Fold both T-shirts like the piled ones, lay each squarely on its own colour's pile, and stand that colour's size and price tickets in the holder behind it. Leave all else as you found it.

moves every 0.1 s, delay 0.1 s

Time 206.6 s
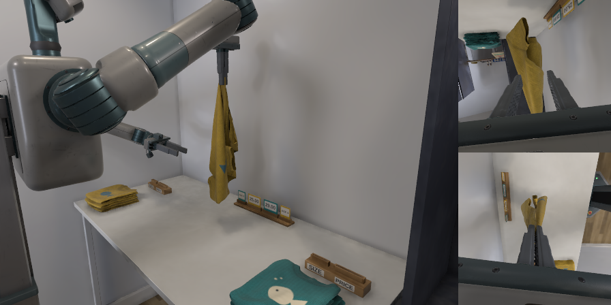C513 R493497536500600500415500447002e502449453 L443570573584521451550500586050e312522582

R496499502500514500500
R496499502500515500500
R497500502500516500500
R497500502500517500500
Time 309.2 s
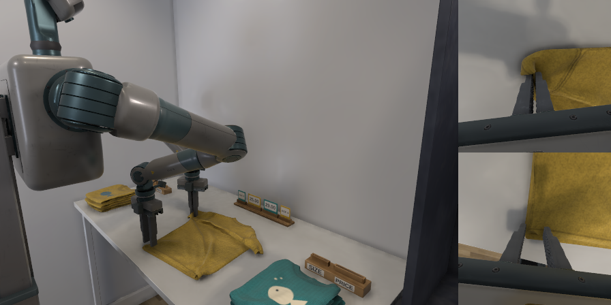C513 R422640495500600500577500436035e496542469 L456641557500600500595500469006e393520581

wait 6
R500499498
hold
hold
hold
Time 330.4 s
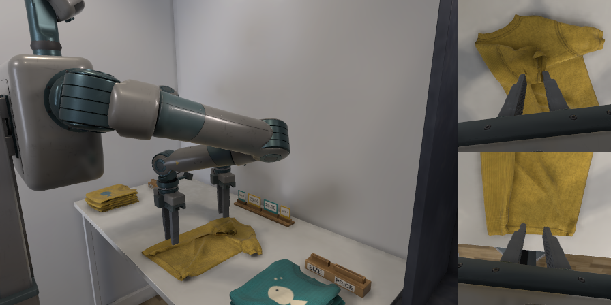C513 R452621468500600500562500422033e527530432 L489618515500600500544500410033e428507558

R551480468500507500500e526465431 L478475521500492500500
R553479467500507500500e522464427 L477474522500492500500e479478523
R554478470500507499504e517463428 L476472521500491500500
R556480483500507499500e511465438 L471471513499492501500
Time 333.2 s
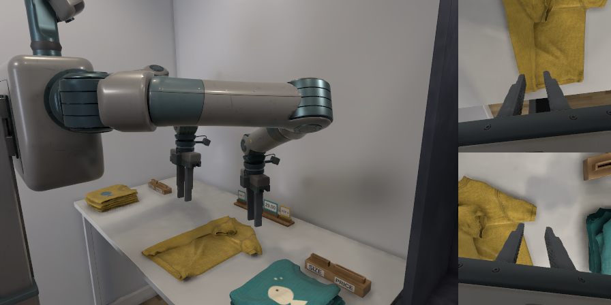C513 R518612478500600500535500407042e537509403 L457599493494600495567500426036e424491561

R502516509 L507537437501500498500
R501517508 L506538437501500497500
R500517507 L505538438502500497500
R499516506e498509511 L504536441502500497500e534534446
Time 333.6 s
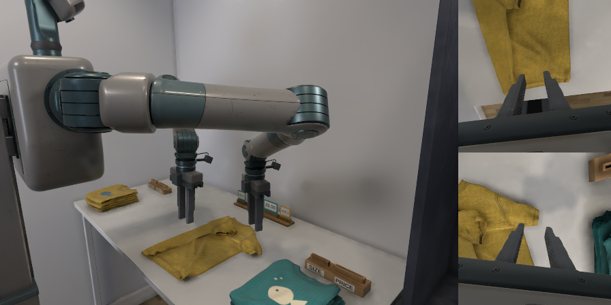C513 R518618481500600500534500406042e536512406 L460612474496600497567500426036e438503545

R499515504e498508510 L503534445502500497500e528534449
R499514503 L502530450501500497500e518542459
R499512503 L501527456501500497500e508553471
R498510503 L501522464e501554481
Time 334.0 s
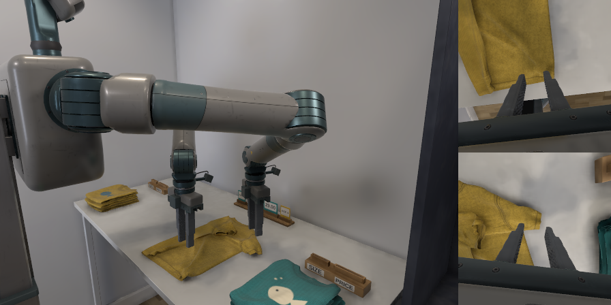C513 R518623482500600500534500406042e536515409 L462622457498600499567500426036e446515531

R498507503 L500517472e500543483
R498505502 L500511482e500526488
R499502501 Le500513493
L500501496500500499500
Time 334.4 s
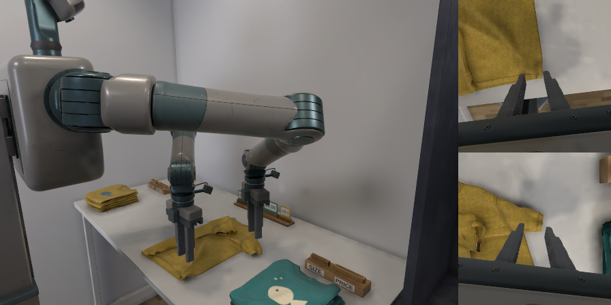C513 R518625482500600500534500406042e536516410 L463627450499600500567500426036e446526526

hold
hold
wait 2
R499504500 L498504500
R499510500 L498510500
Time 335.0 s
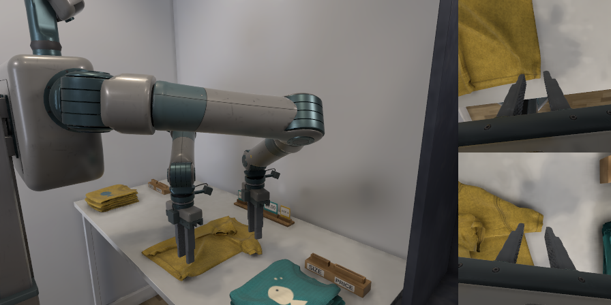C513 R518625483500600500534500406042e536516410 L463627450500600499567500426036e446526526

R498519500 L497518501e494521501
R498525501 L497523501e490532502
R497529501 L497527501e489534502
R498530501500501500500 L497527500501500499500e491529499
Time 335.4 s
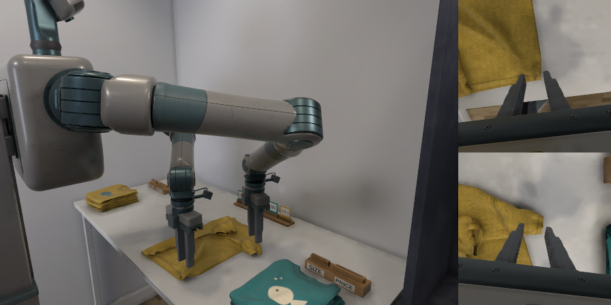C513 R518632483500600500534500406042e535521412 L462633450500600499567500426036e444534526

R498526501 L497524500
R498521500 L497520500
R498513500
R498507500 L498506500
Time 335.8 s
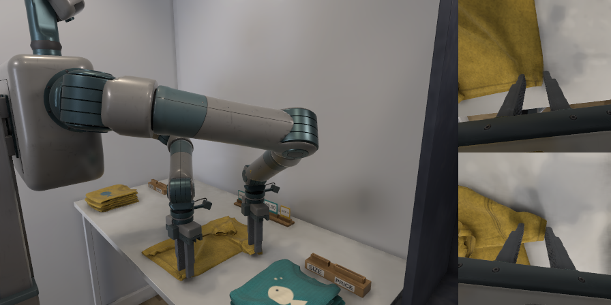C513 R518639483500600500534500406042e533526413 L462640450500600500567500426036e443540525

hold
hold
hold
L499500500
R499500500 L499501500
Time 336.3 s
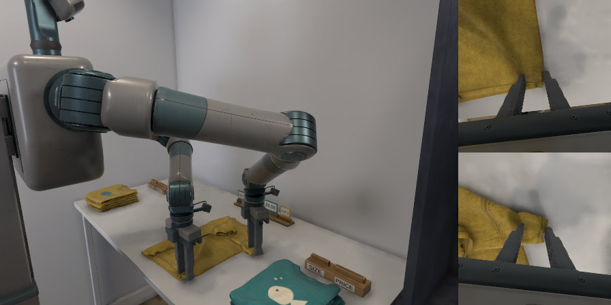C513 R518641483500600500534500406042e533526414 L462641450500600500567500426036e442540525

L499502500
R499501500 L499502500
L499502500
L499502500
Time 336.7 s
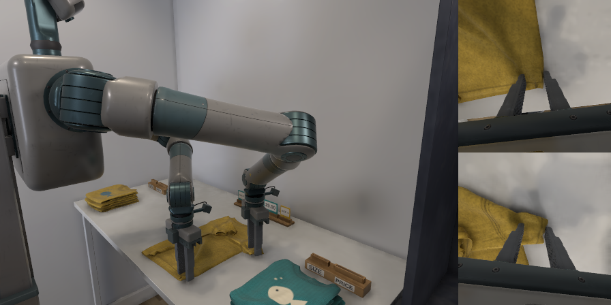C513 R518641483500600500534500406042e533526414 L462642450500600500567500426036e442541525

R499501500 L498503500
L498503500
L499503500
R499500500
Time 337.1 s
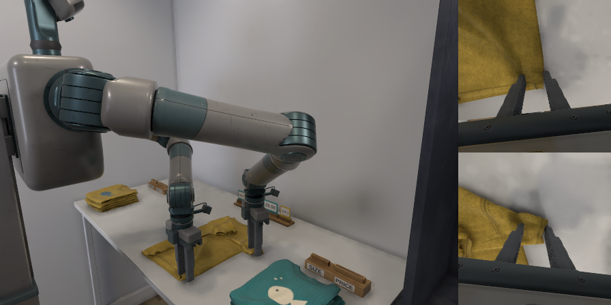C513 R518642483500600500534500406042e533527414 L462642450500600501567500426036e442541524

R498501500500500500490 L498502500499500500492
R498501501500500500490 L498502501
R498501502500500500490 L497502502499500500490
R498501502500500499496 L497502502500500500496
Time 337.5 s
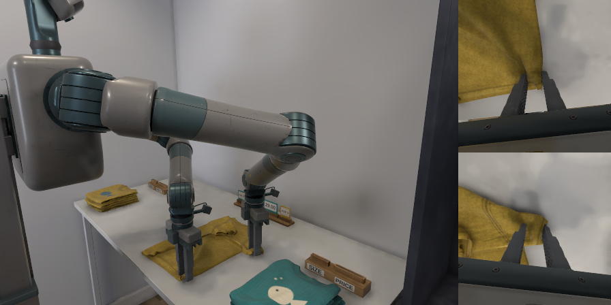C513 R518642483500600500534500406031e533527414 L462642450500600500567500426023e442541525

R498501502500500499490 L497502502500500499497
R498501502 L497501503
R498501502500500500495 L496501503500500500490
R498501503 L497502503
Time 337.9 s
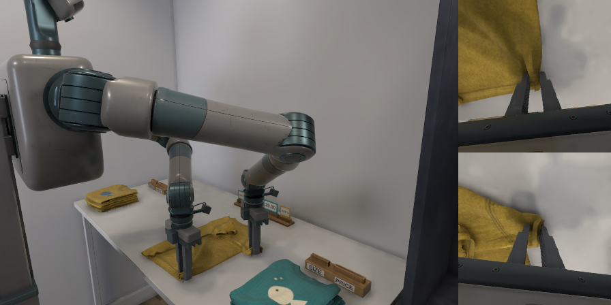C513 R518642484500600501534501406016e533527415 L461642451500600501567500426015e442541525

R498502503499500500494 L497502503499500500495
R498501503 L497502503
R498501502499500500496 L497502503500499499497
R498502502 L497502503500499500500
